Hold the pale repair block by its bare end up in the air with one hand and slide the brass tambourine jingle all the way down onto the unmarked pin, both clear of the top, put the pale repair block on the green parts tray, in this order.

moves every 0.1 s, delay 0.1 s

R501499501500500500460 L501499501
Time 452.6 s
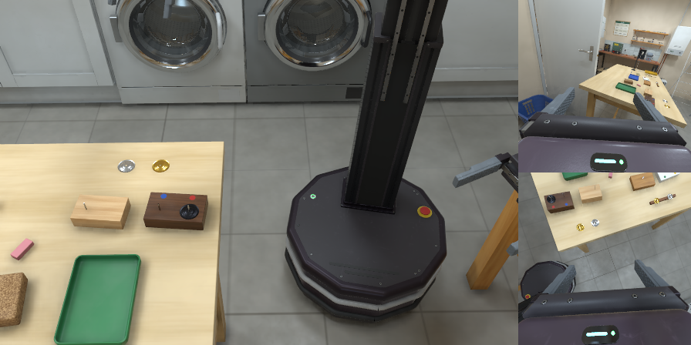C548 R436637489479590462404488525110e467523466 L575640358408507461461492592110e682617447

R502500496499501500460 L498497503500501499500
R503500489498503501460 L492494507500503497500
R505501477495507501500 L483489513500506495500
R507502464492510501460 L475483518500508492500
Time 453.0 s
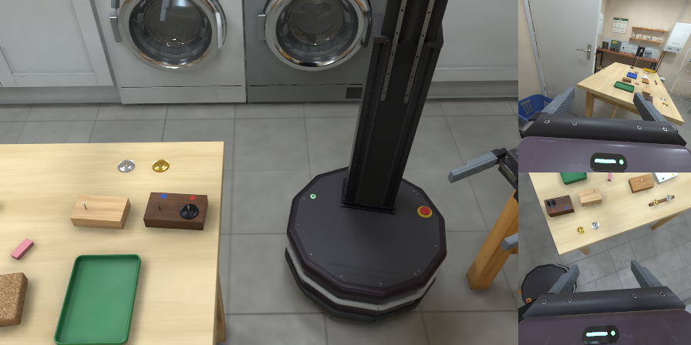C548 R436637485477589461405488529090e468523465 L572638360407510464464493593110e682617446

R508503455491512502471 L469479522499510490500
R509503451490513502500 L465478525499512488500
R509503450490514502500 L463477526500512488500
R509503451490514502500 L463475526500512488500
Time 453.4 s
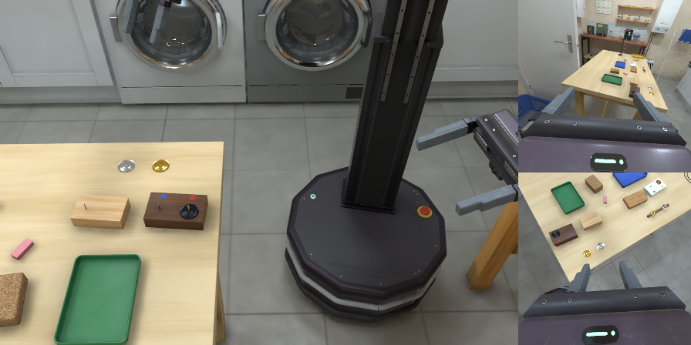C548 R440639465467582454413492548054e472519462 L558629370405525479478499598110e680614437

R509503452490514502500e511492494 L465476526499513488500
R508503455490513502500e510493494 L465476526499513488500
R507501464492510501500e509496493 L465476526500512488500
R505500476495507501500e507497495 L465475526500512488500
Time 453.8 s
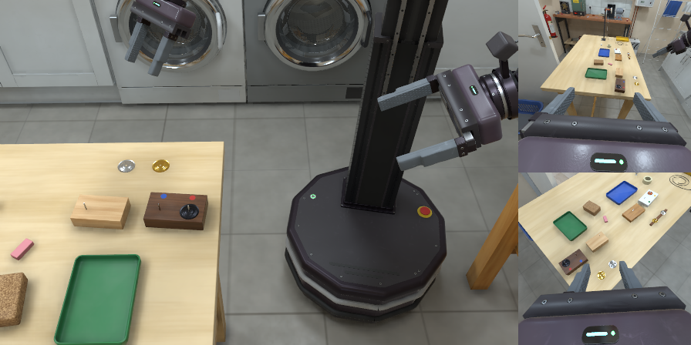C548 R443641444455574450424498565054e477516459 L541619381409542497497501600110e668610422

R503500487497504501500 L467476525499512488500
L469478524499511489500
L475482520500509491500
L484487514500506494500
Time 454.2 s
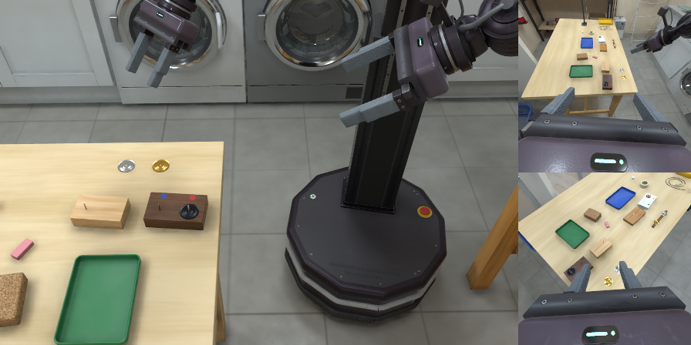C548 R444641438452572450428500569054e479515458 L526609391419557511514501599110e649600407

L493492508500503497500
R503498501
L502499501
hold
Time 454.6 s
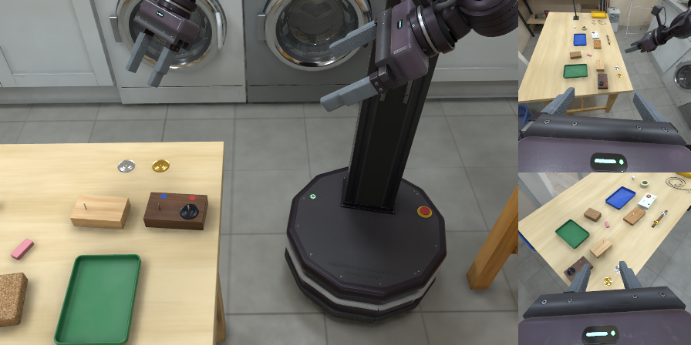C548 R444641438452572450428500569054e479515458 L522607393422561514518500598110e642594403

hold
hold
hold
R502499503 L502498502
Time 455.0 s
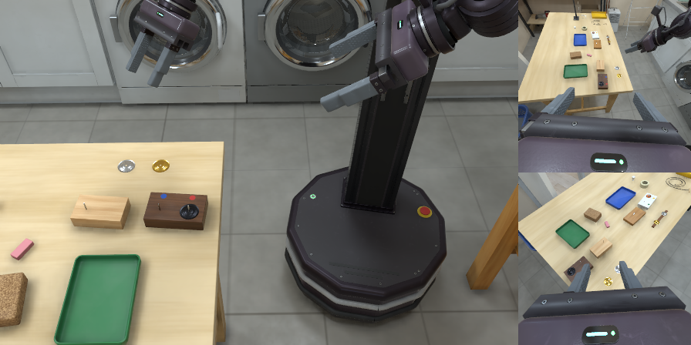C548 R444641438452572450428500569054e479515458 L522607393422560514518500598110e641594403

R502499503
hold
hold
hold
R501501502 L501501501e496502500
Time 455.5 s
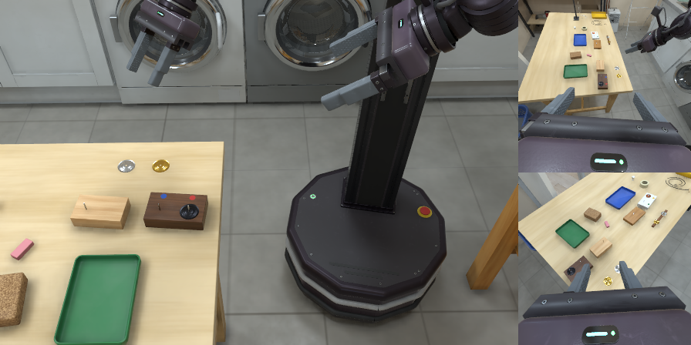C548 R444641439452572450428500569054e479515458 L523607393422560514518500598110e642594403

R501504502e501505499 L501505501e496507500
R501509501e502510499 L501510501e497511500
R501515501e502515499 L502515501e498515499
R501519501500500500500e501520499 L502520501e498520500
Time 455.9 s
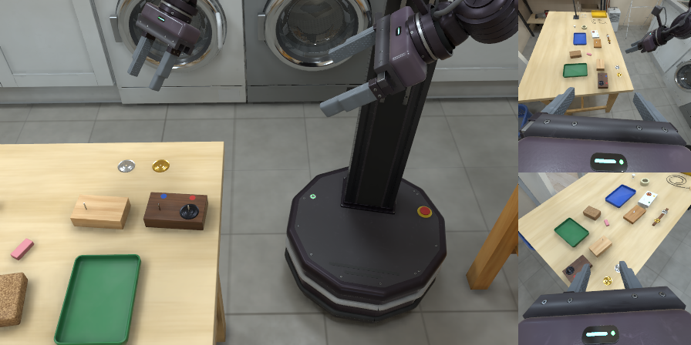C548 R444645439452572450428500569054e479518458 L522610393422560514518500598110e641597403

R501523501e498524499 L501524501e499522501
R501526501e495526498 L501526501e499522501
R501523502e497524499 L502523501e499521500
R502520502e501520499 L502519501e499520499
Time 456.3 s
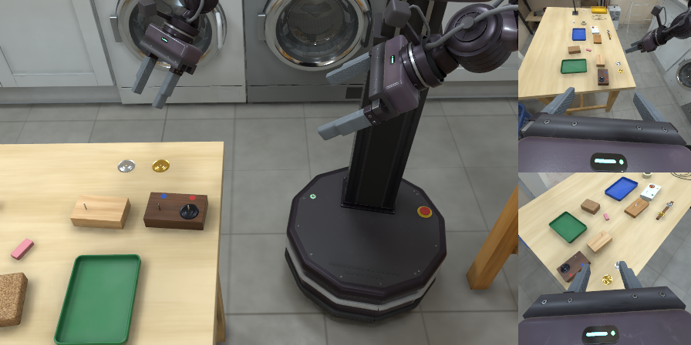C548 R444656439452572450428500569054e477528457 L522621393422560514518500598110e641607404

R502519501e502520499 L502518501e498519499
R502519501e501520499 L502520501e498520499
R502520501e500521500 L501520501e498520500
R501520501e500521499 L501521501e498520500
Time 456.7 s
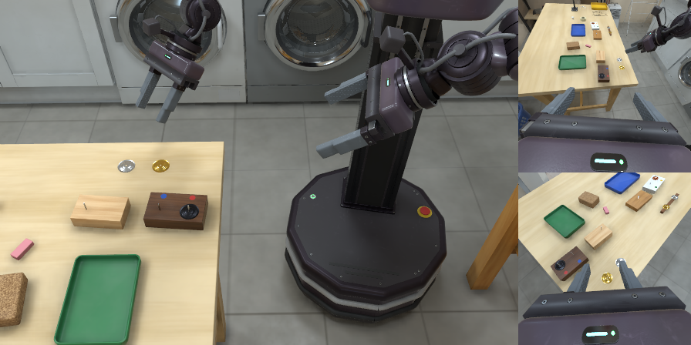C548 R444665439452572450428500569054e477537457 L523630393422560514518500598110e642616403

R501519501e501519499 L501519501e498519499
R501518501e501519500 L501519501e498519499
R501519502e501520500 L502519501e498519499
R501520502e500522499 L502520501e498521500
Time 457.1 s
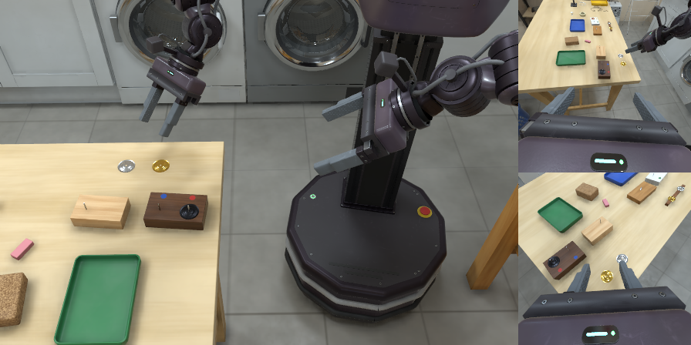C548 R444674439452572450428500569054e477546457 L522640393422560514518500598110e641625403

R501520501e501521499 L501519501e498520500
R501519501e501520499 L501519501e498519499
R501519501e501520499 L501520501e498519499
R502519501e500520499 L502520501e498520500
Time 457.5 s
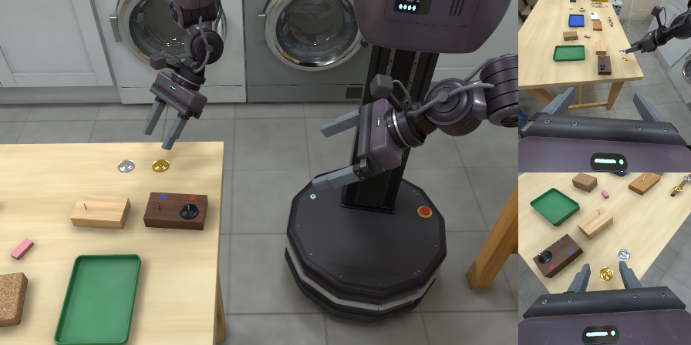C548 R444683439452572450428500569054e477556457 L522649393422560514518500598110e641635403

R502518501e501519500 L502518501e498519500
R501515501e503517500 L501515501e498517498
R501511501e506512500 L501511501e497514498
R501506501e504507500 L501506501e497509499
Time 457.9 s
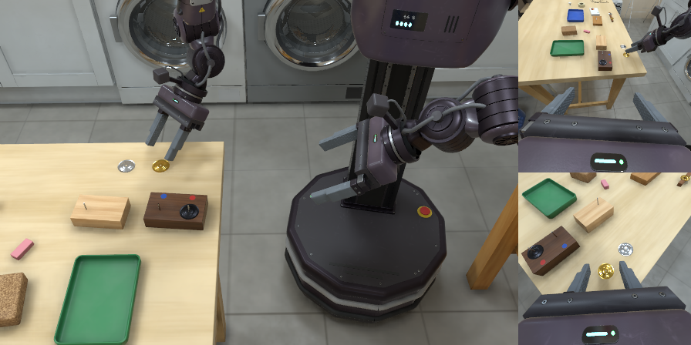C548 R444691439452572450428500569054e478564457 L522656393422560514518500598110e641643403

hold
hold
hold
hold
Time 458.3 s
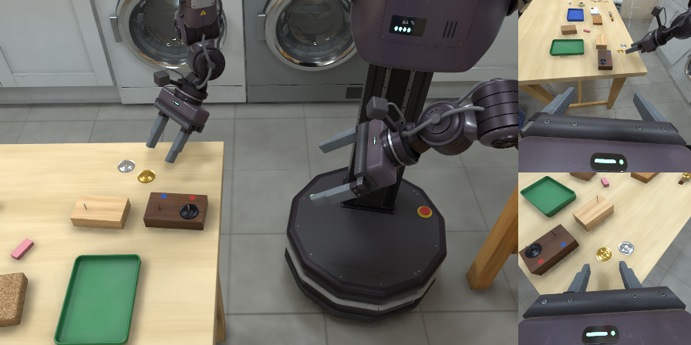C548 R444692439452572450428500569054e479566458 L522657393422560514518500598110e641646403

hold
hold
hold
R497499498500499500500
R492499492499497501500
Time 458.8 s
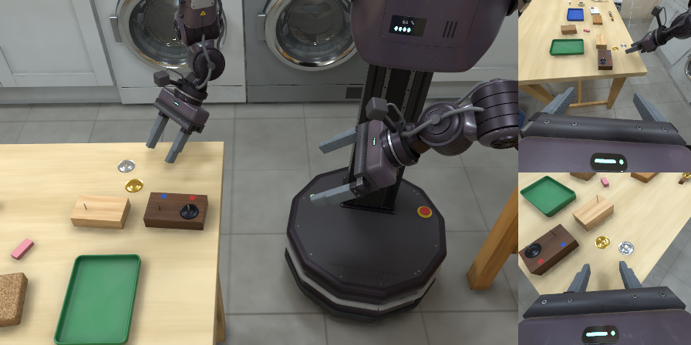C548 R444692439452572450428500569054e479566458 L522657393422560514518500598110e641646403

R486499484498494501500
R481500479498492502500
R479500477498491502500
R480499477498491502500
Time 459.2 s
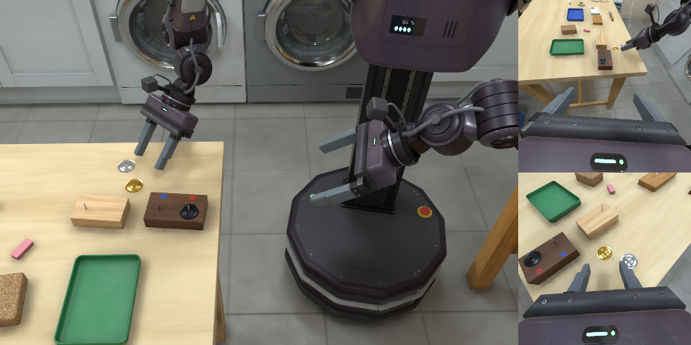C548 R438692432455570445422500563054e477568457 L522657393422560514518500598110e641646403

R485498482498493501500
R491498490498496501500
R496498496499498501500
hold
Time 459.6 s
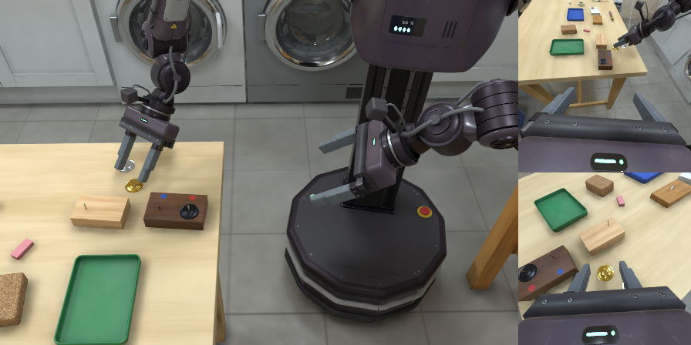C548 R430692424460568438416500555054e475571456 L522658393422560514518500598110e641646403

hold
hold
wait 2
R502499500
hold
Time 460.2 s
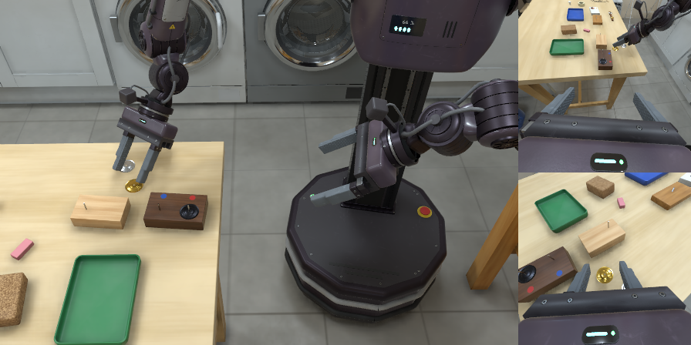C548 R430692423460568438416500554054e475571456 L522658393422560514518500598110e641646403

hold
hold
R501504500
R501510500e491509502
R501514500
